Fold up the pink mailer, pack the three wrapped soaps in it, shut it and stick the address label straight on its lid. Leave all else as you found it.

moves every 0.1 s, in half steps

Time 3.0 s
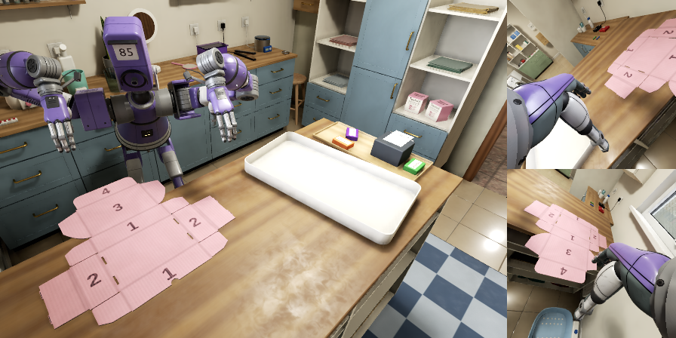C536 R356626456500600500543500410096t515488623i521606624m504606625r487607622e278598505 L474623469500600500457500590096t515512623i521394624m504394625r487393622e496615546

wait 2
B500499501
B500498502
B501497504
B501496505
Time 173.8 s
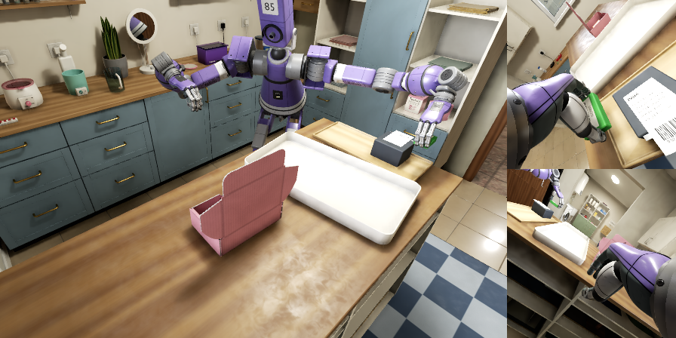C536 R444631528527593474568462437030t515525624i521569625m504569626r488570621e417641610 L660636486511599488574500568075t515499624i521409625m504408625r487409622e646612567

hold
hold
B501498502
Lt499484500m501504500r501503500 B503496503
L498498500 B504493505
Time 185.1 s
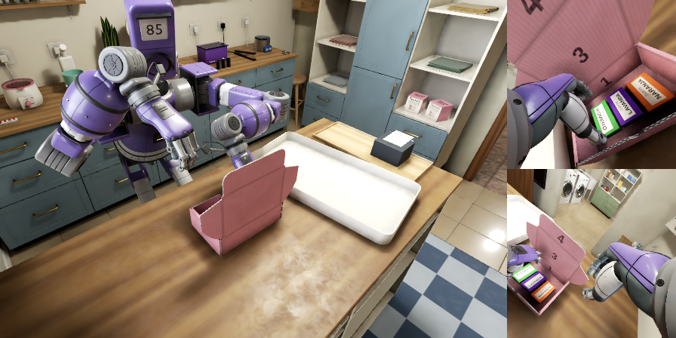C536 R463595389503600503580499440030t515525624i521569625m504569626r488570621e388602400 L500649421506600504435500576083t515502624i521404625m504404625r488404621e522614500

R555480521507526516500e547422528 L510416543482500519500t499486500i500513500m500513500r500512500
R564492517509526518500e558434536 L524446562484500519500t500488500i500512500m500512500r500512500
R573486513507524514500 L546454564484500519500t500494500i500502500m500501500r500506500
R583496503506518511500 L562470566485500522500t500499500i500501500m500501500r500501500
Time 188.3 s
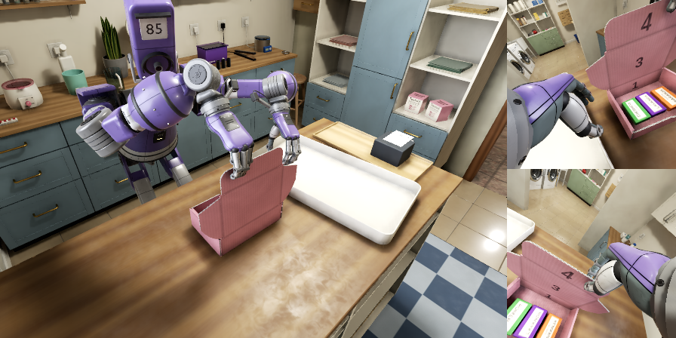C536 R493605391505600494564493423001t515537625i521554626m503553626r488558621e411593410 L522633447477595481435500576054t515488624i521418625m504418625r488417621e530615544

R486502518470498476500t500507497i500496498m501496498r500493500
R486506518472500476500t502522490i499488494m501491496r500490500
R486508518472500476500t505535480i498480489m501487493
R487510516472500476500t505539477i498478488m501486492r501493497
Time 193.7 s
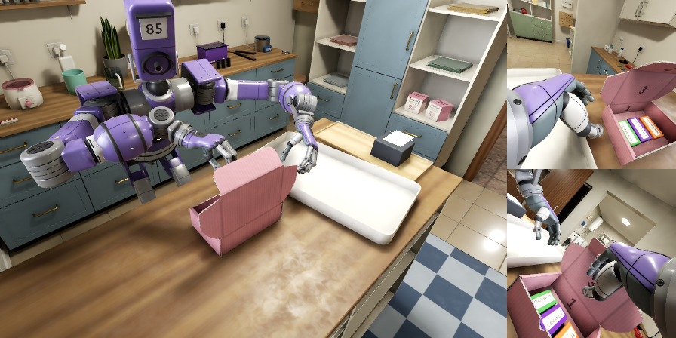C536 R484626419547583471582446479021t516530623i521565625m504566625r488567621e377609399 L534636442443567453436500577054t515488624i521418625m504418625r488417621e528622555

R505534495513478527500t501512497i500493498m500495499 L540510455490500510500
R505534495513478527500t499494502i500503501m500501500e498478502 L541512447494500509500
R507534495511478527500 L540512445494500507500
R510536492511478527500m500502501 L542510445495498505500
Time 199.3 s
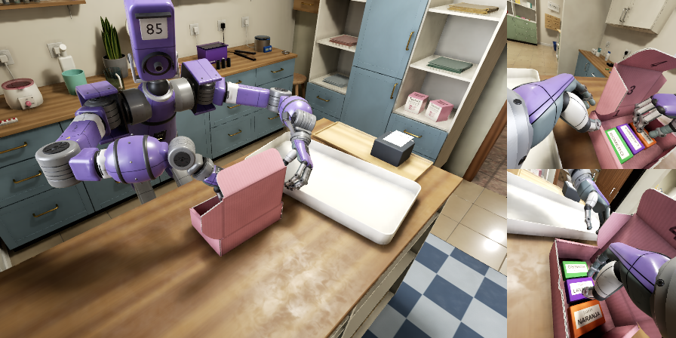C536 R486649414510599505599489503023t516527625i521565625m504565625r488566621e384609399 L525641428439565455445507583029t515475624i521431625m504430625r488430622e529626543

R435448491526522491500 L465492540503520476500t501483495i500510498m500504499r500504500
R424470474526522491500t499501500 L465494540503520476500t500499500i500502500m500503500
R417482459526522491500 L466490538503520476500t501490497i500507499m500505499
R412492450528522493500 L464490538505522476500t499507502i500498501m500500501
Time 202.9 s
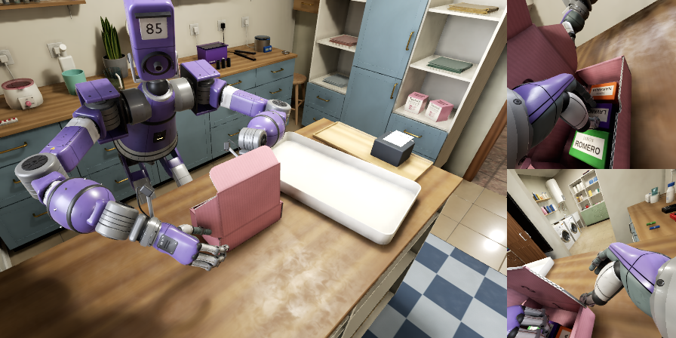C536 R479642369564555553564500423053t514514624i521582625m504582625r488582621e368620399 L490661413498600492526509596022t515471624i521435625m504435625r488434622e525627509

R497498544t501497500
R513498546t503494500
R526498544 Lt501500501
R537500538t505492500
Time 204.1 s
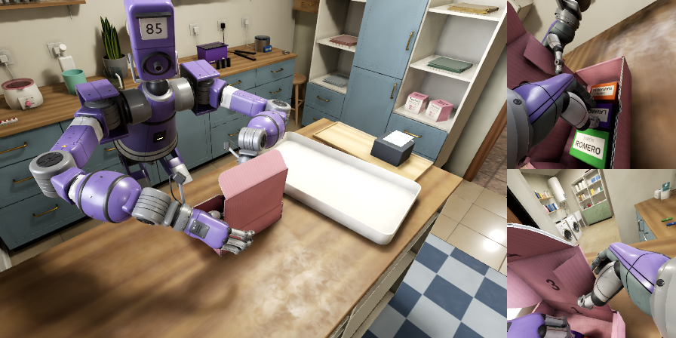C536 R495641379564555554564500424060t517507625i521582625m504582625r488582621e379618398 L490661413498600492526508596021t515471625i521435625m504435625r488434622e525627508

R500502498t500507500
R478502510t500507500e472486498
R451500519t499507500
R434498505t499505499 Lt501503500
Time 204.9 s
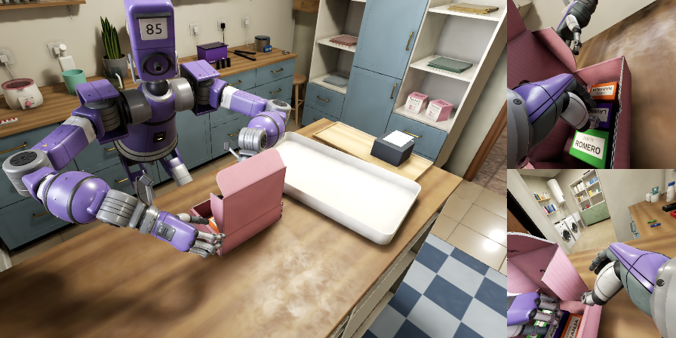C536 R476641375564555554564500423051t515515624i521582625m504582626r488582621e362619400 L490661413498600493526508596022t515472624i521435625m504435625r488434622e525627508

R496486489494484507500i500495500m500495500 L500444502t501503501
R510484502493480507500t500503500i500495500m500495500r500495500 L496428522501496506500t499499500
R512484500491480506500t500503499m500498499e536486495 L494426542503492515500e513466527
R512486500491480506500t501516497i500490499m500495499 L510436559504490519500e518470551
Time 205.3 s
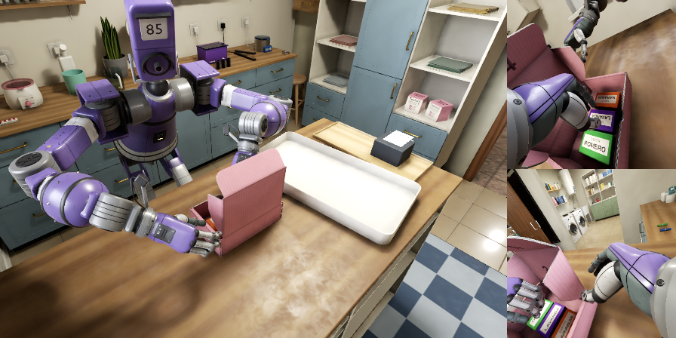C536 R476638374554560559574499433040t516520624i521575625m504576625r488575621e367618399 L489647417493599493523509597023t515473625i521435625m504435625r488434622e526621511

R512484502491480506500t500502500i500498500m500499500 L533458570504490519500t500502500i500497500m500497500r500497500
R510486502492480509500t500512498i500492499m500495500 L548476573505492517500t500507500i500492500m500492500r500492500
R510484500492482509500t499492501i500503500m500500501 L556488575507492518500t500507500m500492500
R512482502491482506500 L562494576507492518500
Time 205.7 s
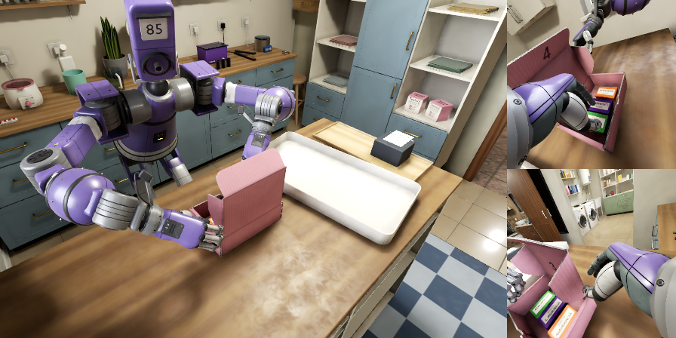C536 R478635374541567562583500445026t516529623i521569625m504572625r488575621e376615398 L498640433480598495515508599035t515478625i521428625m504428625r488428622e530619527

R511484504491480506500m500502500 L562492568505492517500
R509484504493480507500 L570480539505488524500
R511484506492482509500 L578470506508484530500
R513482507490480508500 L584466488510484533500
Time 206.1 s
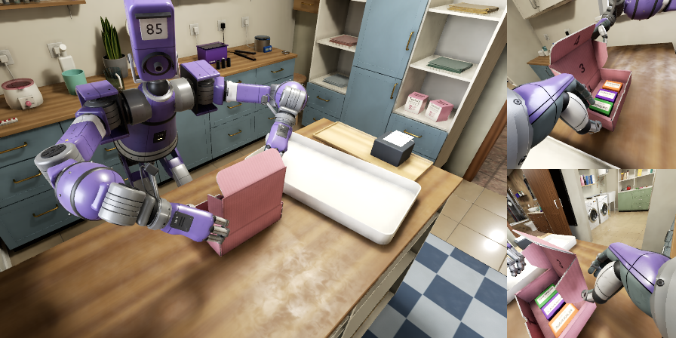C536 R479632375529573562590501457038t515521624i521573625m504574625r488575621e386611399 L513636442463593497505505600038t515480625i521427625m504426625r488426622e531620536

R513482509491480506500 L581468482510484531500e500488459
R512482511493482507500 L575474462509486528500e496484438
R510480512493482507500 L570478435505488524500e490480408
R507488507495488505500 L558486416504490519500e482472388
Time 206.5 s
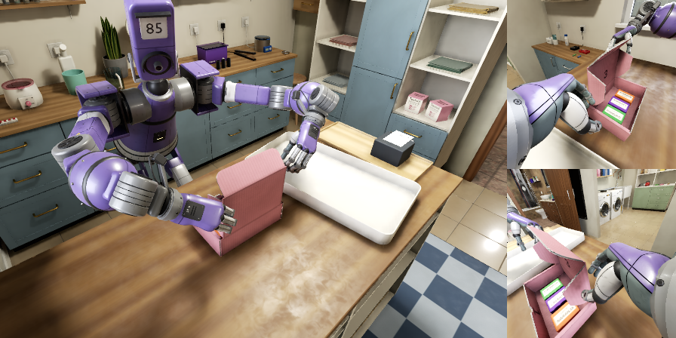C536 R481627377516578561596503471038t515521624i521573625m504574625r488575621e396606402 L529629434444583497494499600038t515480625i521427625m504426625r488426622e530617522

L538492412505490513500
L492494417505494507500
L451498429502496502500
L454500454
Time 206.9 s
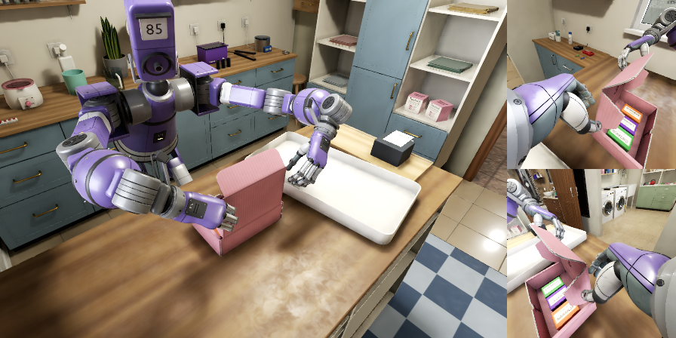C536 R482627378514578561596504472038t515521624i521573625m504574625r488575621e398605402 L528628416438578497490496599038t515480625i521427625m504426625r488426622e524613504

hold
hold
hold
hold
hold
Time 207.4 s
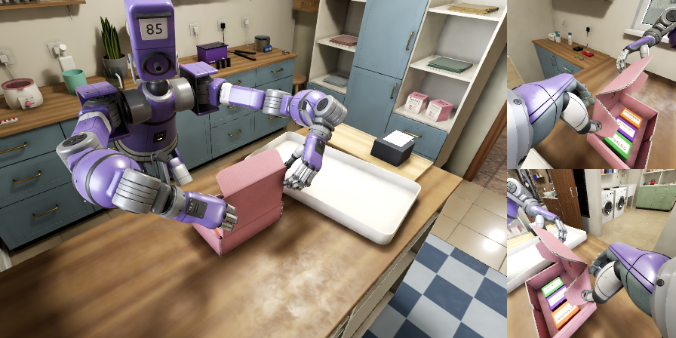C536 R482627378514578561596504472038t515521624i521573625m504574625r488575621e398605402 L526628414438578497490496599038t515480625i521427625m504426625r488426622e524613503

R500502500
R500502498
hold
hold
hold
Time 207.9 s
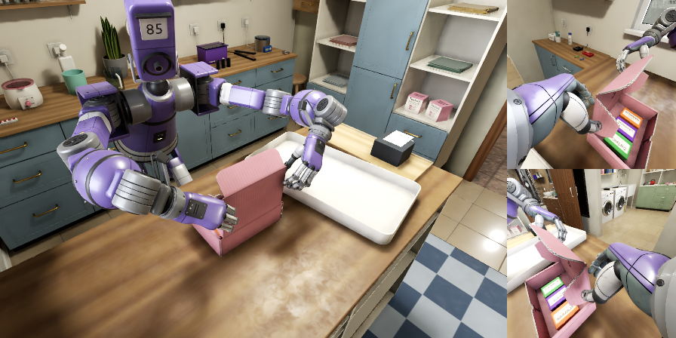C536 R482627377514578561596504472038t515521624i521573625m504574625r488575621e398606402 L526628414438578497490496599038t515480625i521427625m504426625r488426622e524613503

R506500509 L489500496
R509500516 L479500494
R506500522495500495500 L474500497495500497500
R498500528490500490500 L474500505487500491500
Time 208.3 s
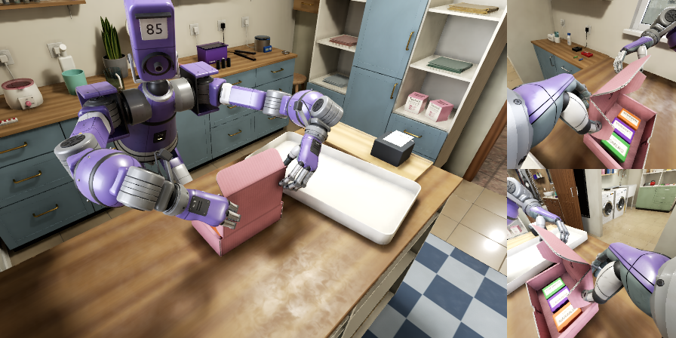C536 R483628380515579559596503472038t515521624i521573625m504574625r488575621e395606401 L522628413439579496489497599038t515480625i521427625m504426625r488426622e524614505

R488502530483500482500 L472502517480500486500
R480504531478500475500e413516485 L472504525475500485500
R473506531479498473500t500499500 L474508529469502483500
R473512531479498471500 L473510531467502483500
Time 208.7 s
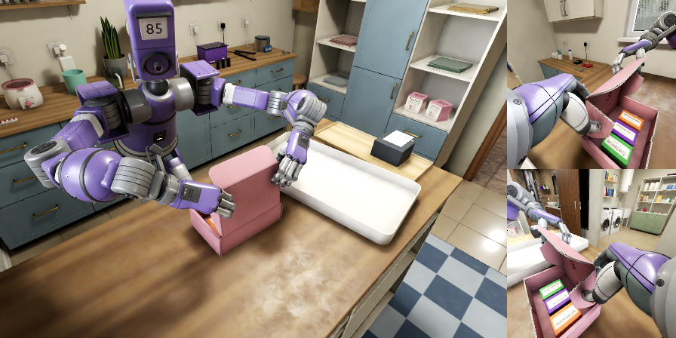C536 R480628386528583547595483474038t515520624i521573625m504574625r488575621e378610399 L517629418448583481491517598039t515480625i521426625m504426625r488426622e529621519

R476516530479496471500 L476516530469502483500e509528575
R474518529479494471500 L476518530468504485500
R474522529480494469500 L476522530468506485500
R476524526482494470500i501499500 L478524528468508485500
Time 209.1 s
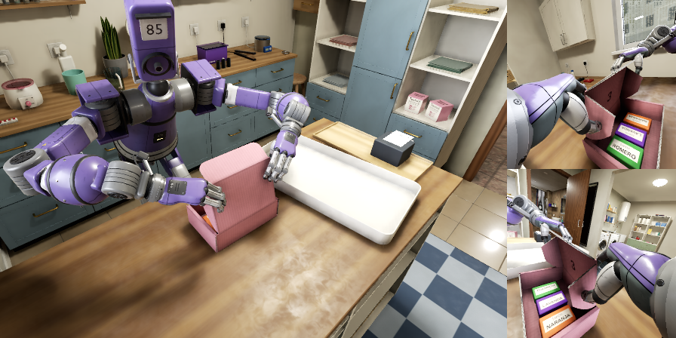C536 R475632392546582535589459481039t515520624i521574625m504574625r488575621e362618400 L512632423458582461496541591039t515480625i521425625m504426625r488426622e530627534

R479526522483494472500 L481526525470508486500i500502500
R483528521483492474500i501499500 L483528521472508488500
R486526518484490476500i500498500e473536513 L486526518473508491500i500503500
R487526516486490479500i500498501 L489528514477508491500
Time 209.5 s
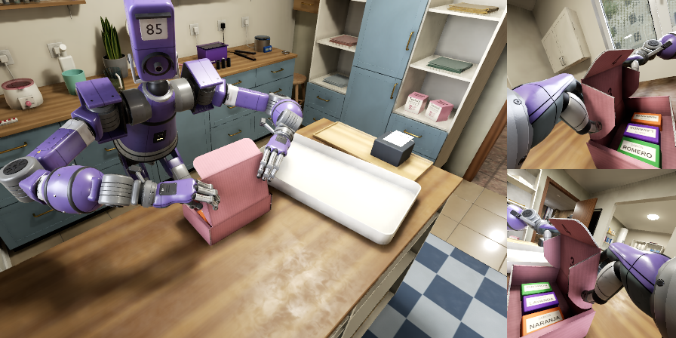C536 R471637396560575527579440492040t515520624i521575625m504574625r488575621e353626403 L509637428463575446506560580040t515480625i521425626m504426625r488426622e528634544

R487524512489492482500t501504500i500497500m500499500r500495500 L491526513481508492500
R490524508491492486500t501510499i499494499m500497500 L494522511483508493500i500504500
R495514503t501514498i499492498m500496499 L497514505
R500508500498498498500t500507499i500494499m500498500 Li500505500
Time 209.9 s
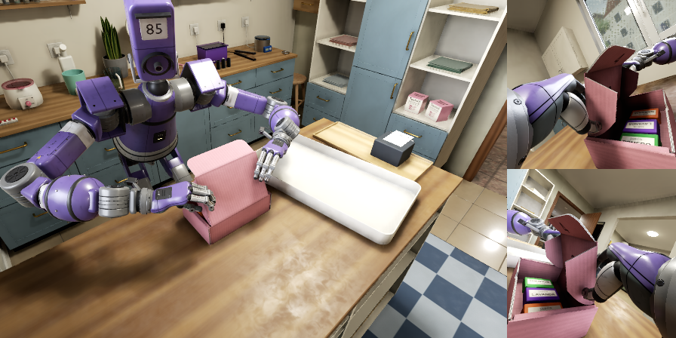C536 R469641398566571525573432500031t515526624i521574625m504571625r488570621e351633405 L508641430464570439512569572039t515480625i521425626m504426625r488426622e526640548

Rt500502500m500498500r500497500 L500502500500502500500
R500502500t499498500r500496500 Li500505499
Rt499497501i500496500
Rt499497501i500497500
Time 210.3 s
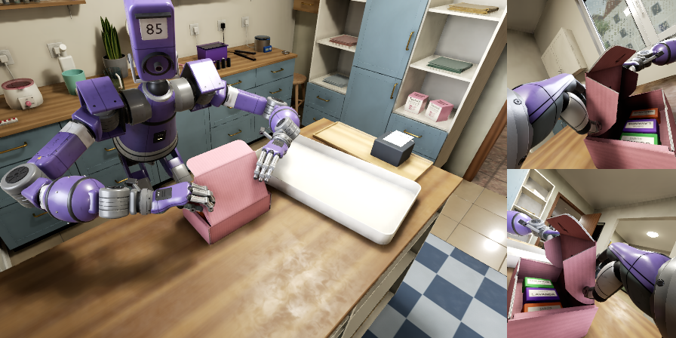C536 R469641398567570525573431500029t515527623i521573625m504569625r488566621e351633405 L508641430464570439513569571039t515480625i521426626m504426625r488426622e525640547

R499502504t500497501i500498500m500501500 L498504502i501504499
R497504505 L495504503
R497506505 L495504505
R497504505i500499500 L495504505
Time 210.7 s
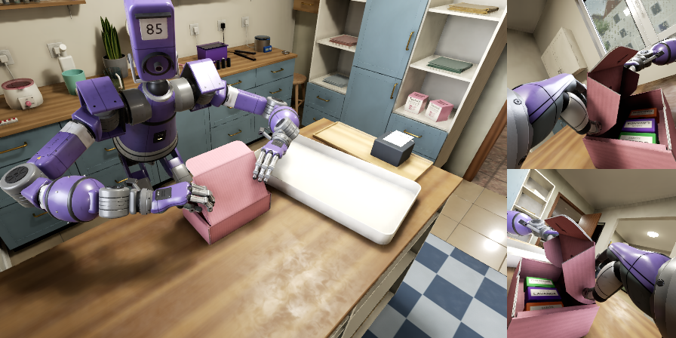C536 R469641398566570525573431500032t514524624i521573625m504570625r488566621e350633405 L507641430464570439513569571039t515480625i522427625m504426625r488426622e525640548

R495504505 L497504505
R495504505t501499500 L497504505i499503500
R497504505 L495506505
R497504505 L495506505
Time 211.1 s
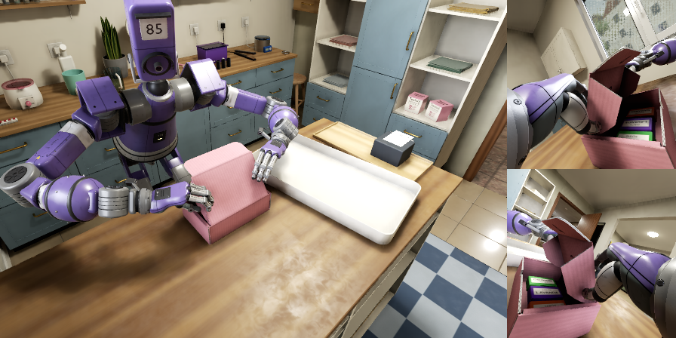C536 R468642400566570525573431500033t515524624i521573626m504570625r488566621e349634406 L506642431464570439513569571039t515480625i521427625m504426625r488426622e525640549

R497504505 L495506505i500503499
R497504505
L498502502
hold
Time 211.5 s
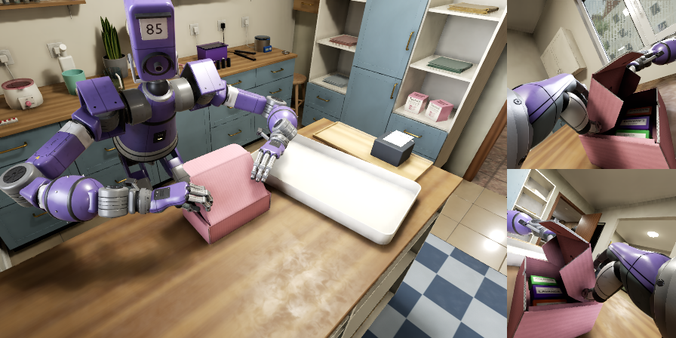C536 R468643400566570525573431500034t515523624i521573626m504570625r488566621e348634406 L505643432464570439513569571039t515480625i521427625m504426625r488426622e525640550

hold
R497502504 L500504502
R495506505 L497506505
R495506505 L495506505i500502500
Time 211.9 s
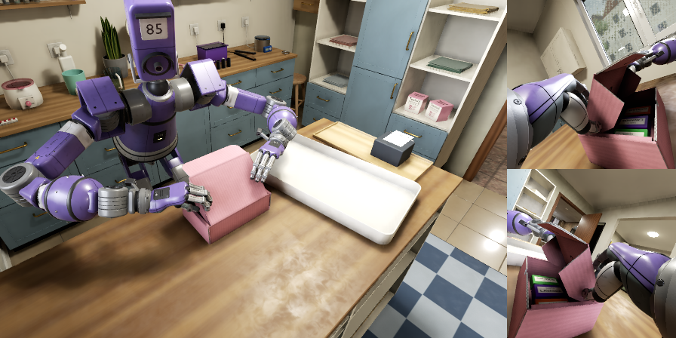C536 R467643401566570525573431500034t515523624i521573626m504570625r488566621e347634407 L505644433464570439513569571039t515480625i521427625m504426625r488426622e525640551

R497506505 L495506505
R497506505 L495506505
R496504501 L497506505
R490488488 Li500503500
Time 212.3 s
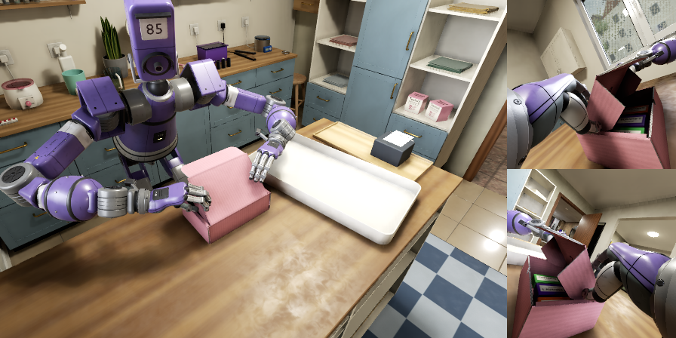C536 R466644402566571525573431500034t515523624i521573626m504570625r488566621e346634407 L504645434464570439513569571039t515480625i521426625m504426625r488426622e524641552

R484470476500502502500
R483456484500512508500t500498500i500501500m500502500r500504501 L498502500
R484448501501526515500t500494500i500505500m500506500r500509501
R484444511499530516500t500492500i500507500m500508500r500512500
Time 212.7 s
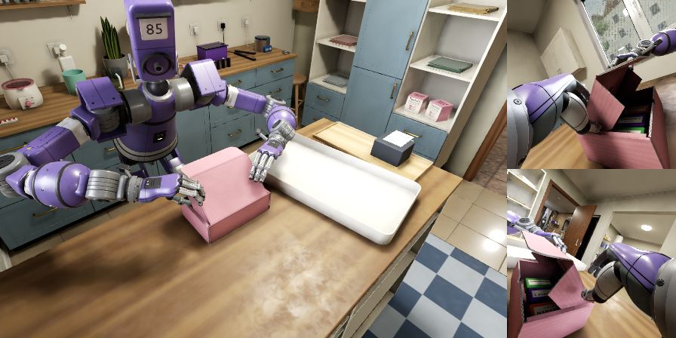C536 R462635399564575517577437491040t515520624i521575626m504574625r488572622e343625407 L504644434464570439513569571039t515480625i521426625m504426625r488426622e524641552

R483442513499530516500t500493500m500507500r500510499
R483446513501532516500e482438507 Li500504500
R485446511501532516500
R489444514501534516500r500501500
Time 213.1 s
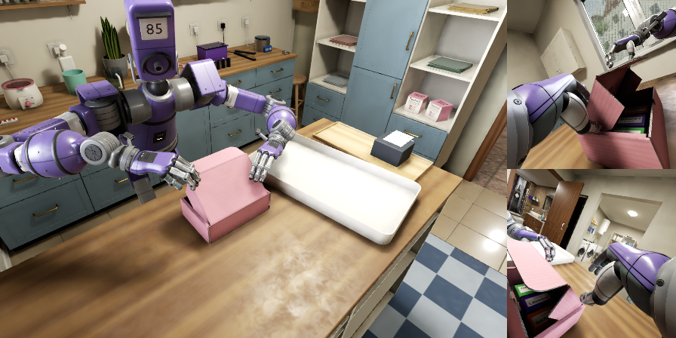C536 R458623401556583503580447473050t515515624i521579626m504579625r488580621e338612408 L504644434464570439513569571039t515480625i521426626m504426625r488426622e524641552

R496450520501534516500
R511466535500534518500
R528482553500534518500 Li500505500
R540492563499534516500e604452470 Lt501500499i500505499
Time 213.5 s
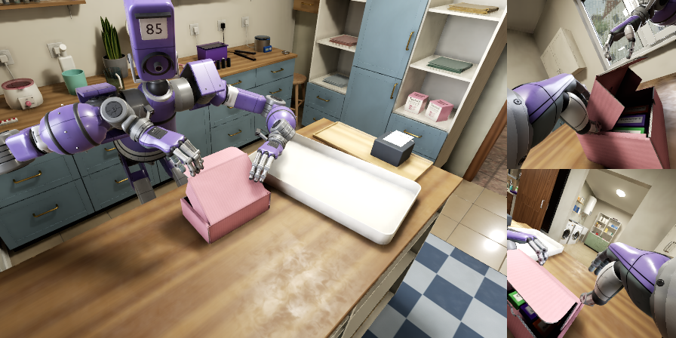C536 R462617410544589490577457453050t515514624i521579626m504579625r488580621e349605404 L504644434464570439513569571039t515480625i521426626m504426625r488426622e524641552

R545500570499532516500e627444479
R548504575500532518500e645438490
R551510571500534518500e653436509 Lt501499500
R556522568498534518500e660444526
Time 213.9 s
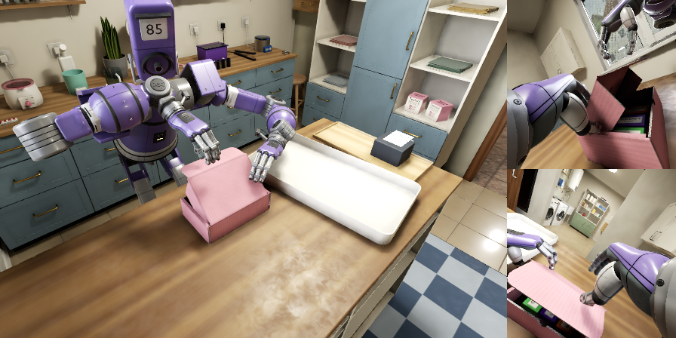C536 R472618425528594481568466435050t515514624i521579626m504579625r488580621e379592402 L504645434463570439513569571039t515481624i521427625m504426625r488426622e524641552

R557540561498532518500e651464539
R543542541500522512500e606486532
R517532516
R500522500 L511492504e501492504
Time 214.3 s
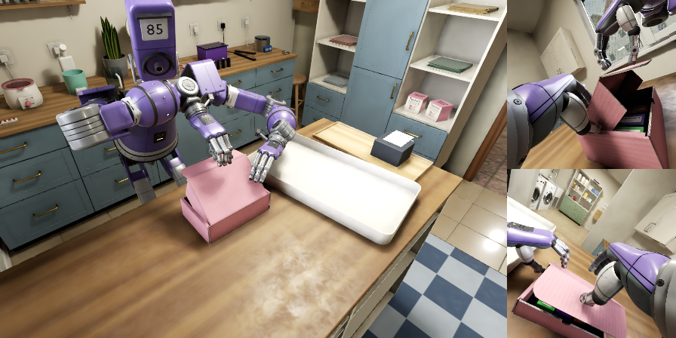C536 R478626432519596477561470426050t515514624i521579626m504579625r488580621e401588407 L504645434463570439513569571038t515480624i521428625m504426625r488426622e524641552

R498516498 L528484512t500500501i500502500m500499500r500499500e502486509
R502514498 L540490502511496504500i500498500
R502512498 L542504482524490511500i500496500
L541510468532486515500
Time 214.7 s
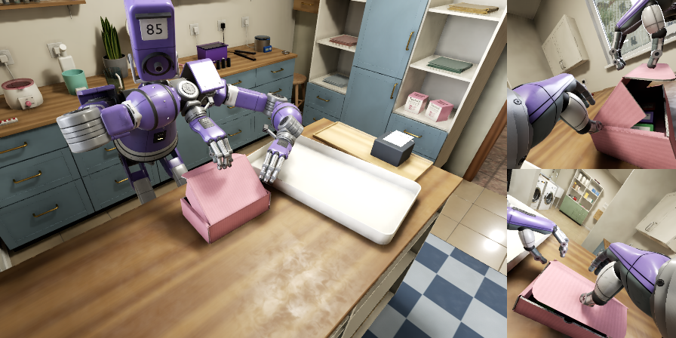C536 R479628432519596477561471427051t515513624i521579626m504579625r488580621e401590407 L513644433462575446506560580039t515480625i521427625m504425625r488425622e526637551

R500504498 L539514467531486517500
L541514468531486517500
L541514468532486515500
Rt500502500 L539512467532486515500
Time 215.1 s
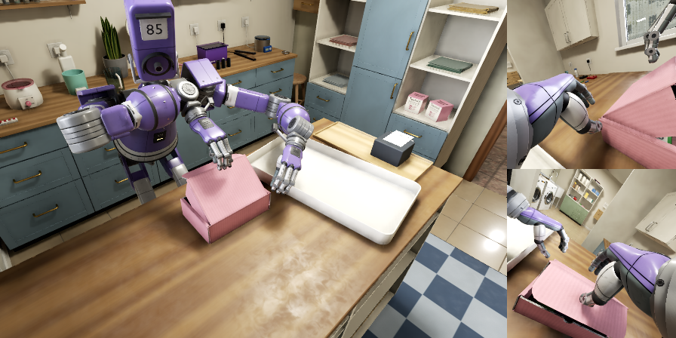C536 R479629432519596478561471427051t515513624i521579626m504579625r488580621e401590407 L521647426457582461491539592039t515480625i521426625m504425625r488425622e528633540

L535514466534484515500
L527516469534484515500
L519516467532486515500
R500502498500500500500 L509516467530486514500
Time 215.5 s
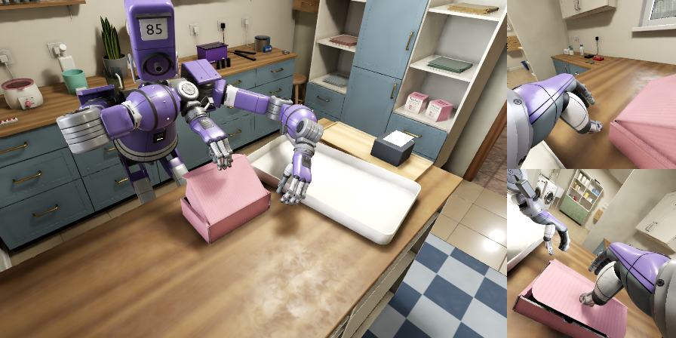C536 R479629432519596478561471427051t515513624i521579626m504579625r488580621e401590406 L526651420451584476478514597039t515480625i521426625m504425625r488425622e529630527

Rt500503500 L499516465532486515500e496472440
L491518465532486515500e492476437
Rt499503500 L481518463532486515500e487484434
L455522458526490511500e484488446
